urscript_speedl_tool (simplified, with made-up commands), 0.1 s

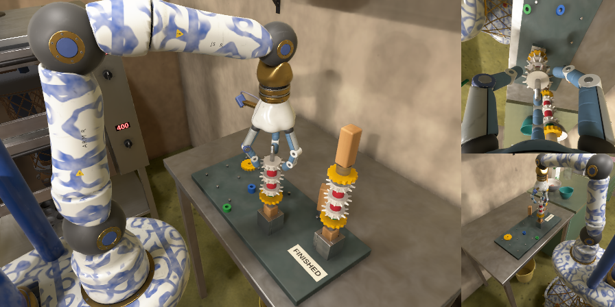R 71 413 551, 0 100 1, 96 0 28, 56, tips 0 -37 147, 31 18 147, -31 18 146. Base. Camera 661, -3 58 81, 100 5 0

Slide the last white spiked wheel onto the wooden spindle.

speedl(in_tool([0.006, -0.093, -0.048, 0.07, -0.04, 0.26]), a=5)
rq_move(140)
set_thumb([0.000, 0.000, 0.000])
set_index([-0.019, -0.005, 0.004])
set_middle([0.011, -0.006, 0.004])
set_base([0.000, 0.000, 0.00])
